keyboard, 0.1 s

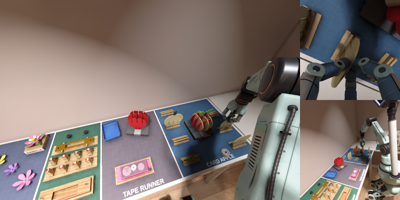R 476 579 454, 0 100 1, -29 -1 96, 0, tips 0 -8 146, 5 5 146, -7 6 145. Base. Camera 689, 0 68 74, 100 0 0

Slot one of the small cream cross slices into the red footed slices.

> r6 x1
